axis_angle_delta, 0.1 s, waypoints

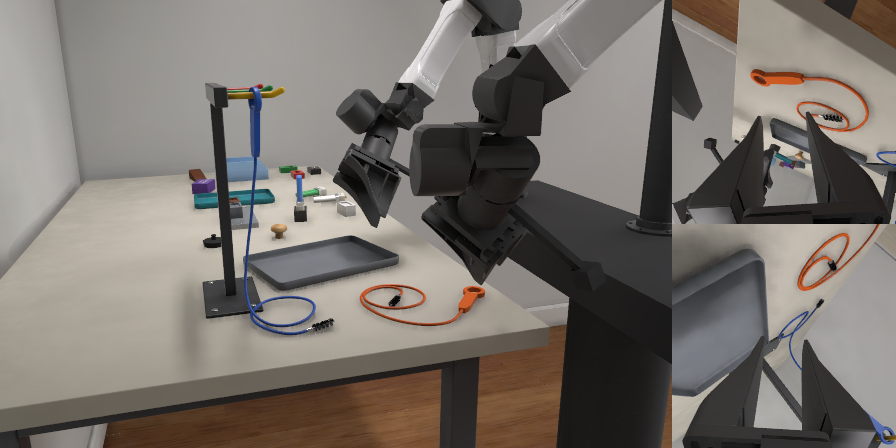R 396 -118 83, 44 69 -57, -23 71 67, 32. L 331 172 83, -6 -71 -71, 81 39 -45, 36. Camera 643 805 331, -18 -95 -26, -98 19 -3

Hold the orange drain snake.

right position: 0.7 1.3 -0.4; rotation: -0.65 -0.49 0.58 5.9
left position: 0.1 -1.1 -0.4; rotation: 0.11 -0.46 -0.88 7.8
